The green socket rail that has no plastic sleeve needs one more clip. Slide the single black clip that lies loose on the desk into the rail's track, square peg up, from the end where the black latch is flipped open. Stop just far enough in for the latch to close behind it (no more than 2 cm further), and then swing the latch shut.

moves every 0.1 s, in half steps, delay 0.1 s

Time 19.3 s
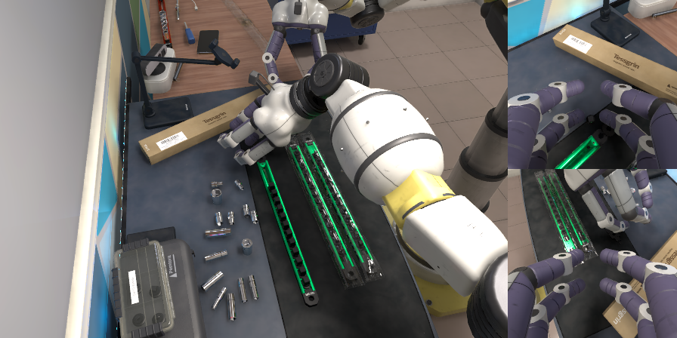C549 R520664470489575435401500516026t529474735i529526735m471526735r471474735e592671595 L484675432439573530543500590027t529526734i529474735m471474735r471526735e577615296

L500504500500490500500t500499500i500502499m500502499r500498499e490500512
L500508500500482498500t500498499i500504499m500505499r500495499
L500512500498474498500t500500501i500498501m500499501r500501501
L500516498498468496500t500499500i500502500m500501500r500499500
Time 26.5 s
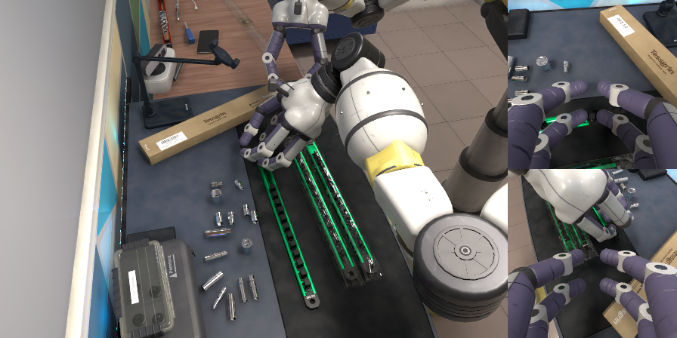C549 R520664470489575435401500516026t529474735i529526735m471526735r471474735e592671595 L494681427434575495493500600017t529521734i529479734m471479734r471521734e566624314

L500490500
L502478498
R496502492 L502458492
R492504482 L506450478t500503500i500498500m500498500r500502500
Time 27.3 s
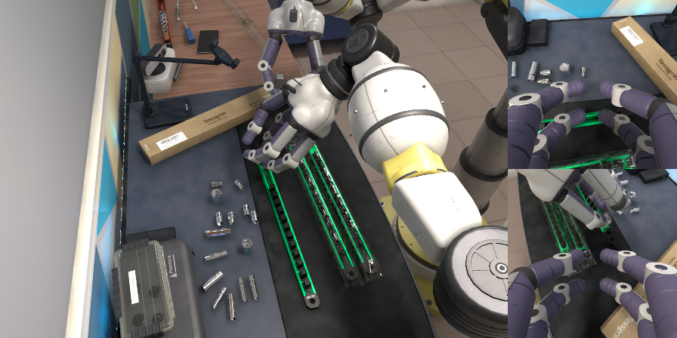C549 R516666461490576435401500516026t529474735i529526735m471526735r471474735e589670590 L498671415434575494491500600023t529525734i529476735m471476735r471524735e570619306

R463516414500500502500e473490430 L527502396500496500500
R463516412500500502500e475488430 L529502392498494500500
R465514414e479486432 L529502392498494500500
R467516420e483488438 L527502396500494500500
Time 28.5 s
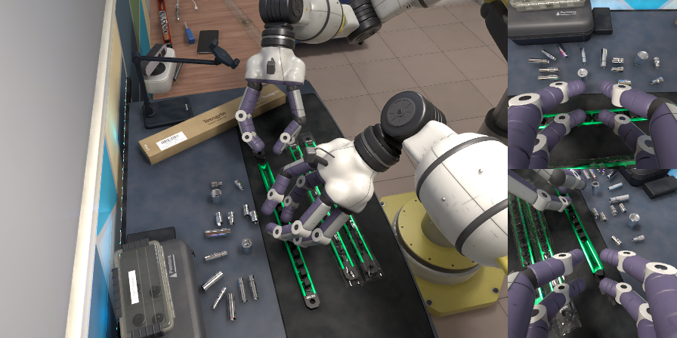C549 R503679429490576435401500515026t529474735i529526735m471526735r471474735e581667563 L509678371434574489484500599024t529525734i529476735m471477734r471523734e608610270

L500522500500500500500t500497499i500506498m500505499r500495499
L500526500t500492497i500514495m500513496r500489496
R500500500 L500528500t500488495i500519492m500519493r500481493
Lt500491496i500514494m500517493r500483493
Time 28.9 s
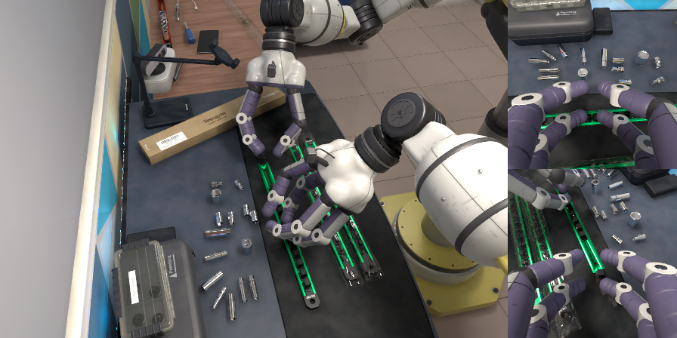C549 R503680429490575435401500515026t529474735i529526735m471526735r471474735e582668563 L509679371434574489484501599009t529519732i529485732m471478733r471521733e608611270

Lt500496499i500505498m500516494r500485494
Lt500502501i500497501m500512496r500489496
Lt500508503i500489504m500503499r500498499
Lt500508503i500489504m500502500r500499500
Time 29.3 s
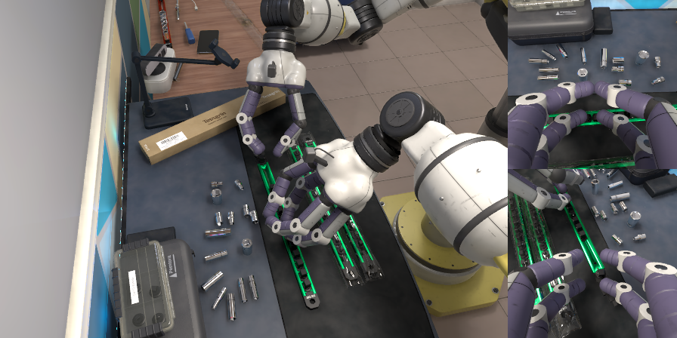C549 R503681429490575435401500515026t529474735i529526735m471526735r471474735e582668563 L509679371434574489484501599000t529515731i529491729m471478733r471521733e608611271

R498502498 L502526500t500504501i500495502m500506499r500495499
Lt500496498i500505498m500511497r500490497
R498502498 Lt500491496i500512495m500517494r500484494
Lt500492497i500512495m500518494r500483494
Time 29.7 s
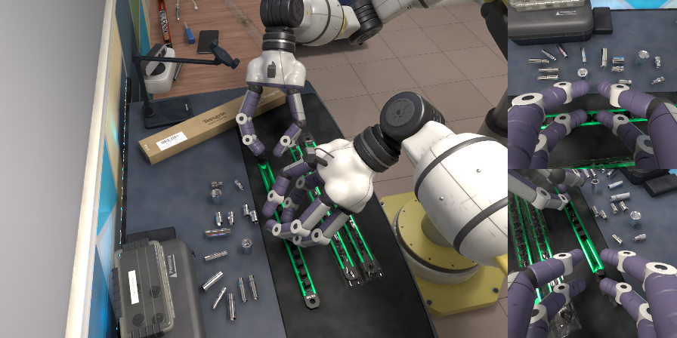C549 R503681429490576435401500515026t529474735i529526735m471526735r471474735e582668563 L509679371434574489484501599008t529519732i529485731m471478733r471521733e608611271

hold
Lt500499500i500503499m500517494r500484494
R500502496 Lt500504502i500494503m500509498r500493498
R500504494 Lt500508503i500488505m500502500r500499500
R502508490
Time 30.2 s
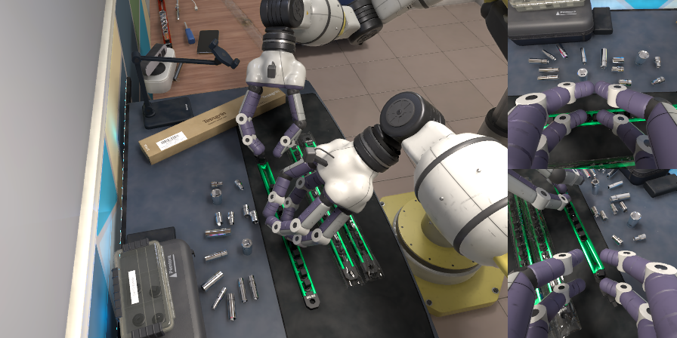C549 R503681428490575435401500515026t529474735i529526735m471526735r471474735e582668563 L509679371434574489484501599001t529516731i529489730m471478733r471521733e608611271

R502508490 Lt500502501i500497501m500507499r500494499
R502506490 Lt500495498i500507497m500512496r500489496
Lt500491496i500513494m500517494r500484494
Lt500493497i500511495r500485494
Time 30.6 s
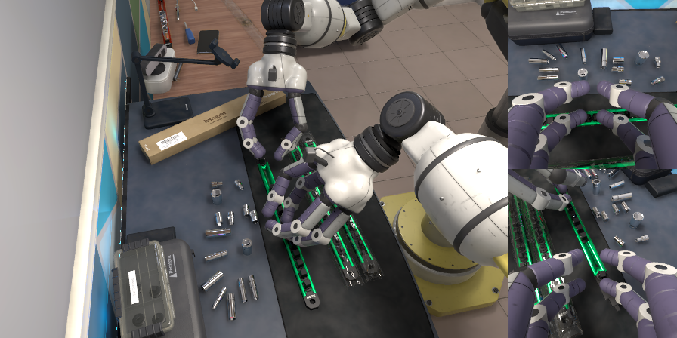C549 R504682427490576435401500515026t529474735i529526735m471526735r471474735e582668562 L509679371434574489484501599011t529520733i529484732m471478733r471521733e608611271

Lt500497499i500505498m500516495r500486495
Lt500500501i500501500m500515495
Lt500506503i500493504m500506499r500495499
Lt500508503i500489505m500502500r500499500
Lt500504501i500495502m500507498r500494498
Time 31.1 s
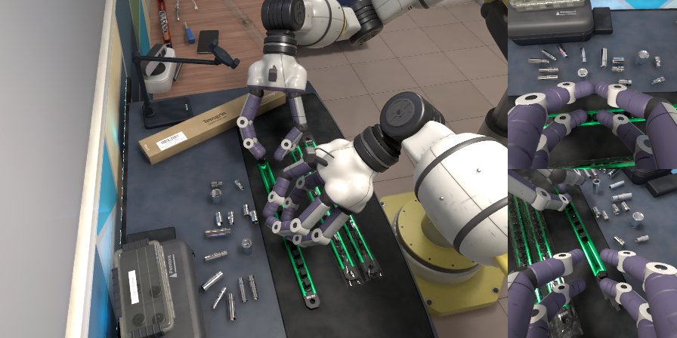C549 R504682427490576435401500515026t529474735i529526735m471526734r471474735e582668562 L509679371434574488484501599000t529515731i529490729m471478733r471520733e608611271

Lt500503502i500492503m500500502r500501502
Lr500502502
hold
Rm500499500
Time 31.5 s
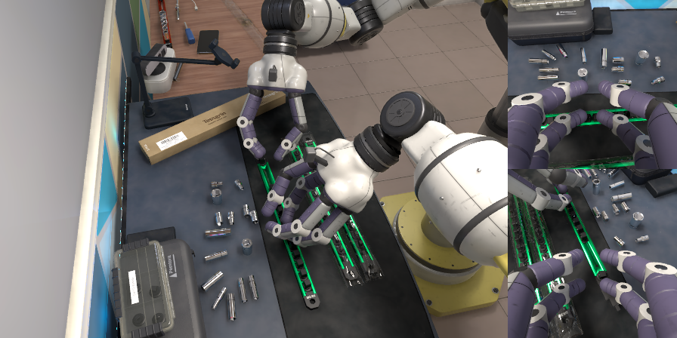C549 R504682427490576435401500515026t529474735i529526735m471526735r471474735e582668562 L509679371434574488484501599017t529522734i529479734m471478734r471520734e608611271

Lr500503502
Lm500500502
hold
R500504496
R500504494 Lr500503502
R502506488
R504506482 Lr500504502
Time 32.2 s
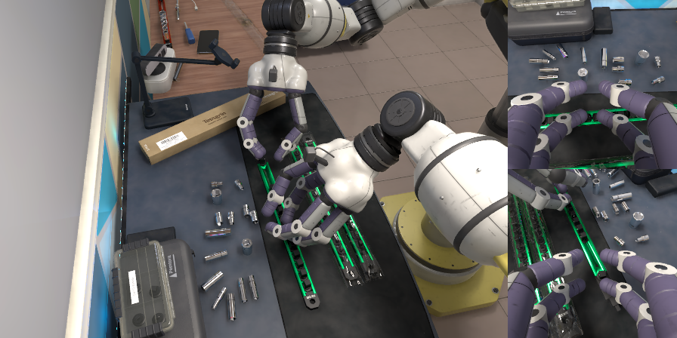C549 R504682427490576436401500516026t529474735i529526735m471526734r471474735e582668562 L509679371434574488484501599018t529522735i529478734m471479735r471521734e608611271

R506504476m500500501e504504482
R506504470e504504478 Lr500505502
R508504466e504504478 L498528502r500506502
R510504466 Lr500508502
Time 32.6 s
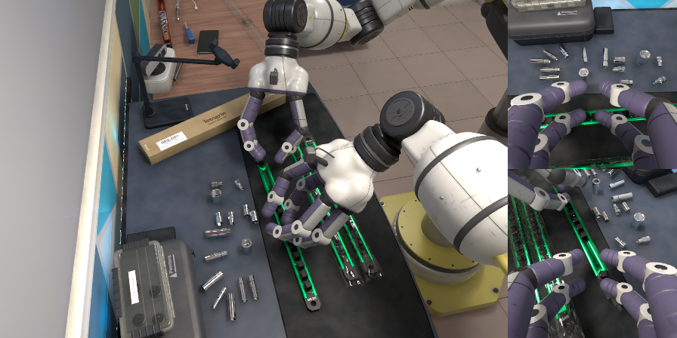C549 R504682425489577437401499517026t529474735i529526735m471527734r471474735e582668560 L509679370434574488483502599018t529522735i529478734m471476735r471518734e608611271

R510504464 Lm500503500r500510503
R509506460 Lm500505500r500512504
R511506458m500494500 Lm500507499r500514504
R513506456m500492500 L498526510m500510498r500516505
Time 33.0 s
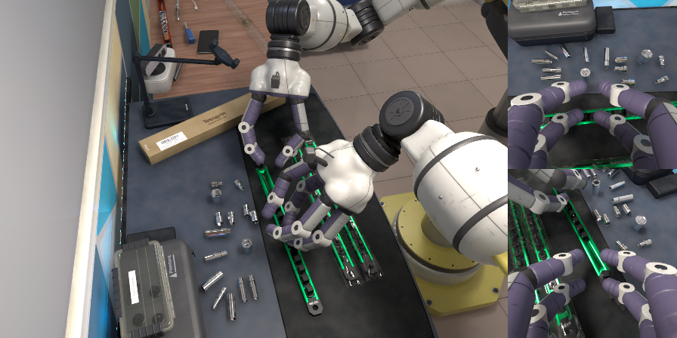C549 R505682422487577438402498518026t529474735i529526735m471532735r471474735e582667558 L509679370435575487484503599018t529522735i529478734m471470737r471515732e607611271

R513506456m500489499 Lm500514497r500518506
R513506454m500486499 Lm500518496r500519506
R513508458m500484498 Lm500521495r500521507
Rm500481497 L496528514m500524494r500523507
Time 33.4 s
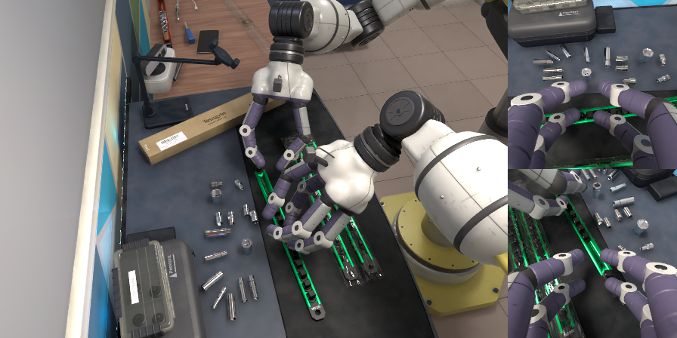C549 R505682419486578439402498519026t529474735i529526735m471536737r471474735e581667555 L510679369435575486484505599018t529522735i529478734m471465738r471514731e607611271

Rm500478496 Lm500528492r500524508
Rm500476495 Lm500530491r500526508
Rm500474494 Lm500533490r500527509
R510508472m500472493 Lm500535489r500529509
R508506480m500471492 Lm500537488r500530509
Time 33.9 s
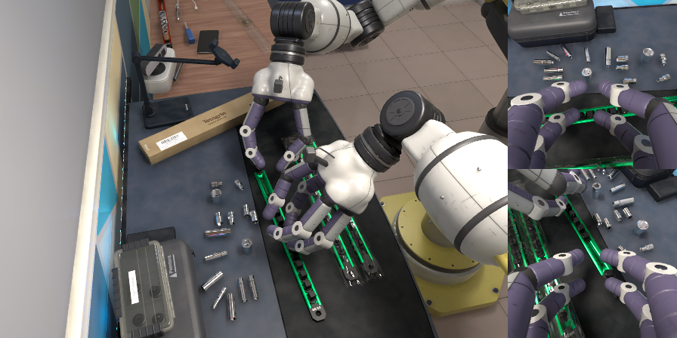C549 R505682419485578439402497520026t529474735i529526735m471536737r471474735e581667555 L510679369435575486485505599018t529522735i529478734m471465738r471515732e608611270

R506506488m500470491 Lm500539486r500531509
R502502494m500473492e508510500 Lm500541485r500532509
R488504518m500503501e506508510 L498526506m500525489r500521506
R486500528m500516505e502504516 Lm500519491r500514505
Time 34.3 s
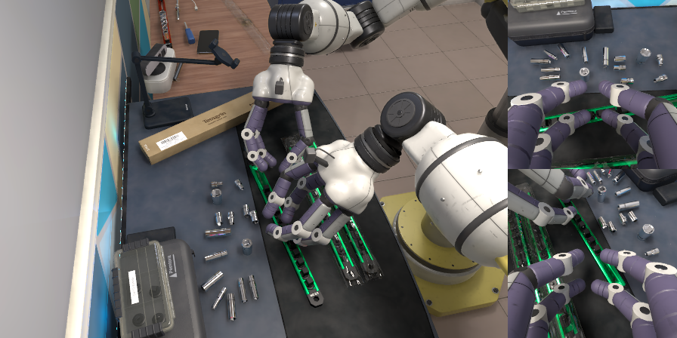C549 R507682417488577437401498517026t529474735i529526735m471509730r471474735e581667555 L509679370435575488485503599018t529522735i529478735m471485733r471530736e608611270

R488500522500498498500m500518505 L498526504m500514493r500509504
R490498514508498498500m500512503 Lm500510495r500505503
R492496508514498498500 Lm500507496r500501503
R492494506520500496500 L498526502m500504497r500498502
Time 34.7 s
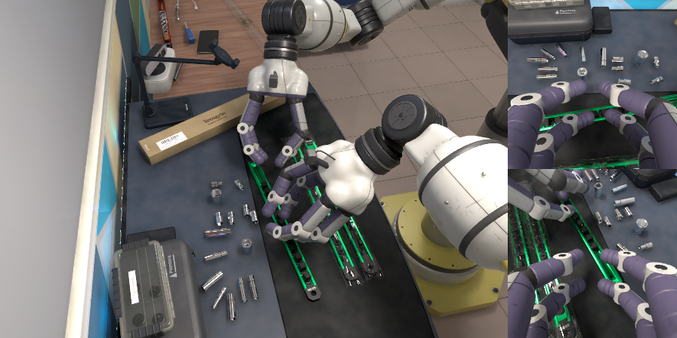C549 R504682422490577437401500515026t529474735i529526735m471523734r471474735e581667557 L509679371434574491484499599018t529522735i529478735m471492730r471537738e610611269

R490496506520500496500 Lm500501498r500495501
R492498504514500498500 Lm500500499r500494500
R496500504508500500500 Lm500499500r500492500
Lm500497501r500491499
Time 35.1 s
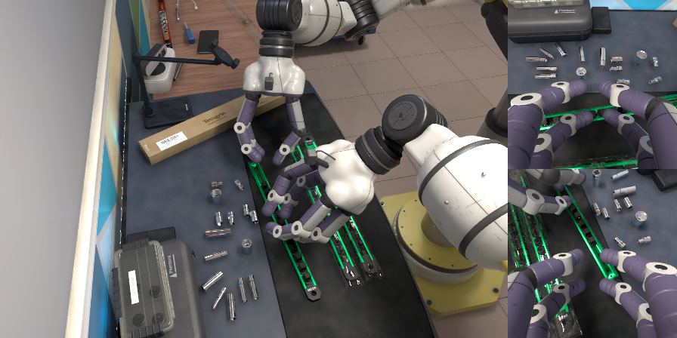C549 R503681424492584446401500515026t529474735i529526735m471525734r471474735e575659554 L509679371434574491484498599018t529522735i529478735m471489730r471533738e609611270

Lm500496502r500489499
Lm500495503r500488498
Lm500494504r500487497
Lm500493504r500486496
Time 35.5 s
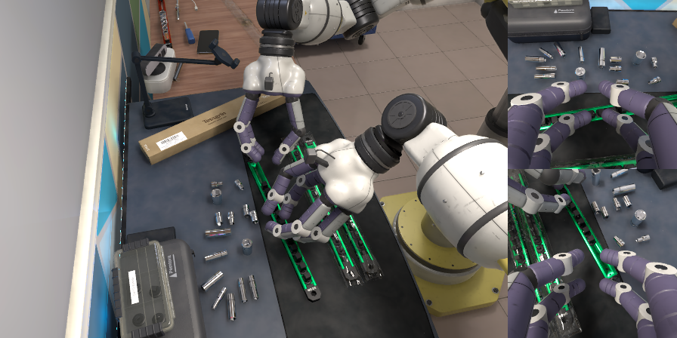C549 R503681424492585447401500515026t529474735i529526735m471525734r471474735e575658554 L509679372434574491484498599018t529522735i529478735m471487730r471531738e609611270

Lm500491505r500485496
R498504496 Lm500490505r500484495
Lm500488506r500482495
Lm500487506r500482494
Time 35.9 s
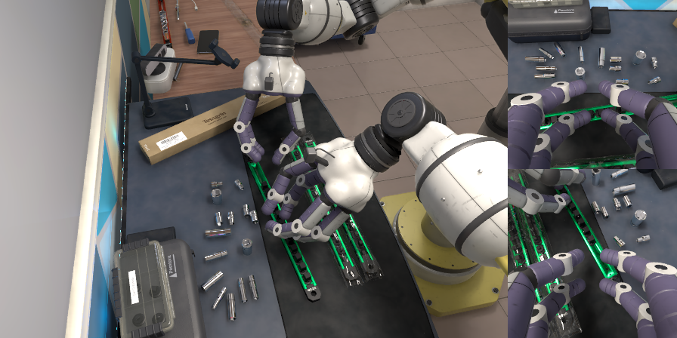C549 R503681424492585447401500515026t529474735i529526735m471525734r471474735e575658553 L509679372434574490484498599018t529522735i529478735m471486731r471529737e608611270

Lm500488505r500485495
R500502500 Lm500487505r500485494
Lm500488505r500486494
Lm500498501r500504501
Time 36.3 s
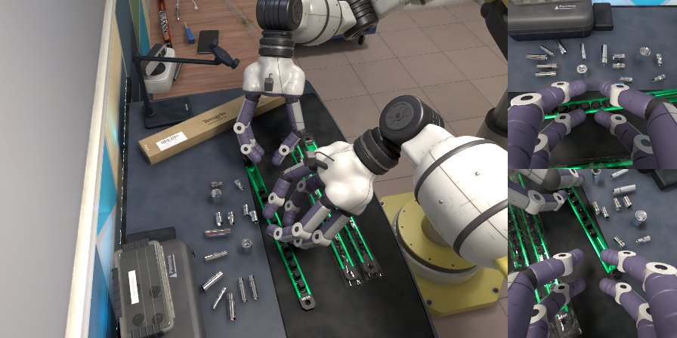C549 R502681424492585448401500515026t529474735i529526735m471525734r471474735e575658553 L509682371435575489483500599018t529522735i529478735m471474736r471513732e608612270

Lm500504498r500510503
R500498500 L500496498t500502500i500497500m500504497r500514504
R500494500 L496492496500498500500m500504497
R500484500 L492482494t500502500i500498500
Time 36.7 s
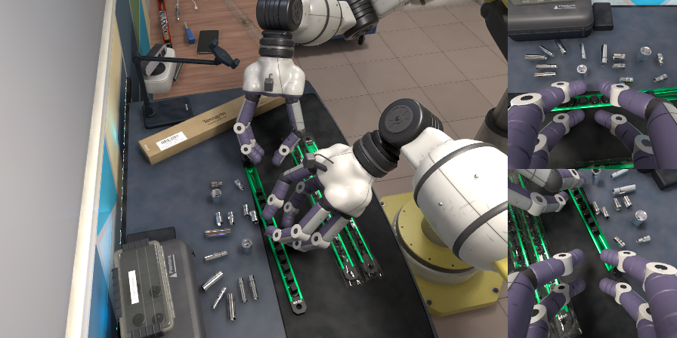C549 R503681424492585448401500515026t529474735i529526735m471525734r471474735e575658553 L509682371434574489484500599019t529522735i529478735m471474736r471519733e608612270

R496478500e494490490 L484472490500496500500
R494476498500496500500 L474470488
R494482496500490500500 L468482490
R492488496500484500500 L468496492
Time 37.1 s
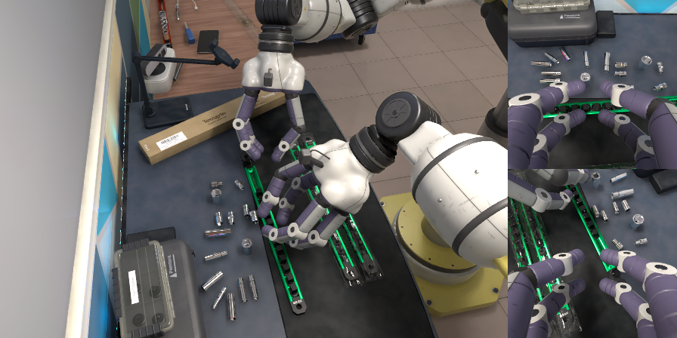C549 R502677423492585447401500514026t529474735i529526735m471525734r471474735e574656552 L506677369434574488482500598023t529524735i529476735m471476734r471524734e608610270

R492496494500478498500 L478508494
R490498494500474500500 L490514498
R490496496500476500500 L498516498
R492498496500482500500 L502514500
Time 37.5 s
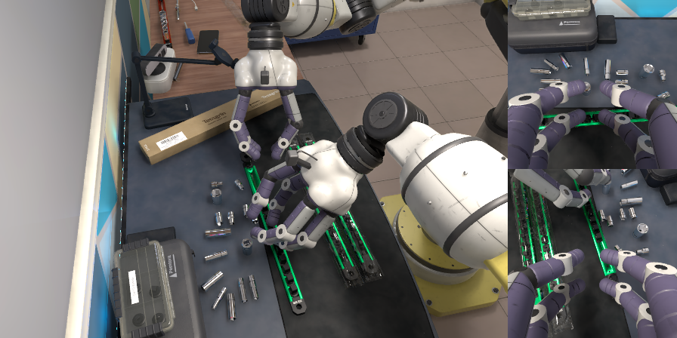C549 R501675422501585447400500498026t529474735i529526735m471525734r471474735e570650550 L501678368435575488482500598023t529524735i529476735m471476734r471524734e606611271

R494498496500490502500 L510508502e502494498
R496502498500494502500 L518508504r500502501
R498502500 L524506504m500498501
L528506504r500503501
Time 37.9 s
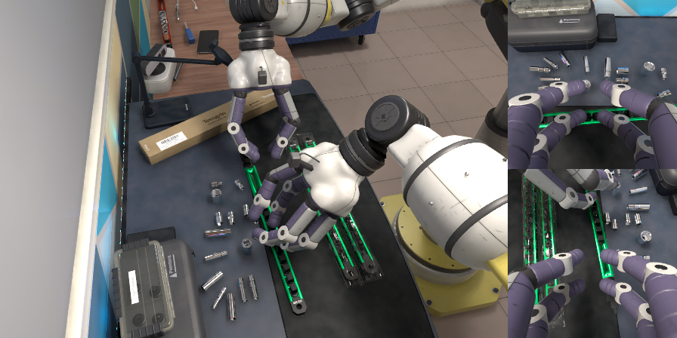C549 R500675422506585447401500488026t529474735i529526735m471525734r471474735e569646547 L502679368434574488482500598023t529524735i529476735m471478734r471522734e607610271

L528504506m500497501r500501500
L528502506
L524500506m500499500
L518502504m500501500
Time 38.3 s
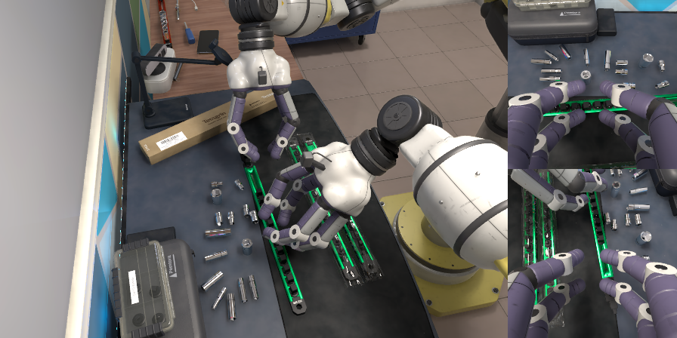C549 R500675422506585447401500488026t529474735i529526735m471525734r471474735e569646548 L508679369434574488482500598023t529524735i529476735m471475735r471525735e608611270

L510506502m500501500
L504510500t500499500i500501500r500499500
L500510500t500496498i500506498m500506498r500494498
L498510500t500499500i500501500m500501500r500499500
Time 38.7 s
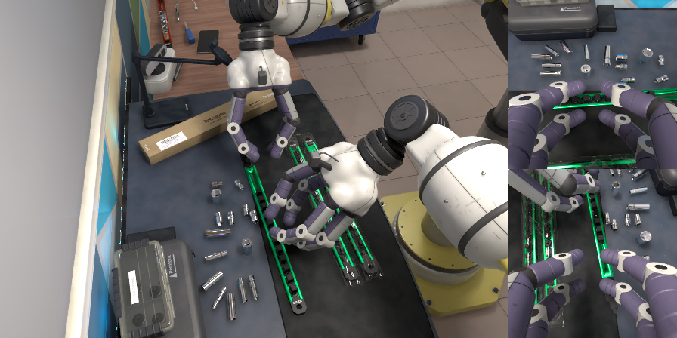C549 R500675422506585447401500488026t529474735i529526735m471525734r471474735e569647548 L511680370434574488482500598023t529524735i529476735m471476735r471525735e609611270

Lt500495499i500506498m500507498r500493498
Lt500492497i500511496m500511496r500489496
Lt500501500i500499500m500500501r500500501
Lt500503501i500496502m500496502r500504502
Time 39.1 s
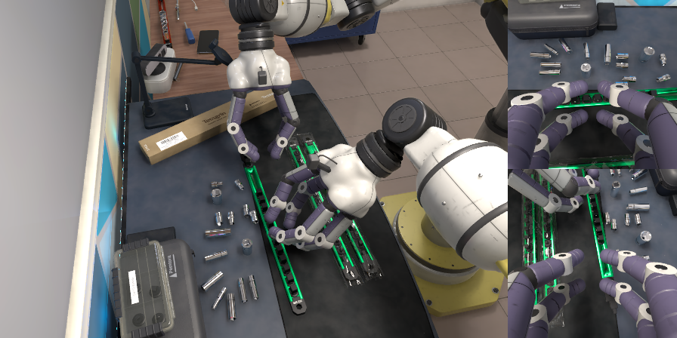C549 R500675422506585447401500488026t529474735i529526735m471525734r471474735e569647548 L511682370434574488482500598011t529519733i529482733m471482733r471518733e609612270

hold
hold
R500498502
hold
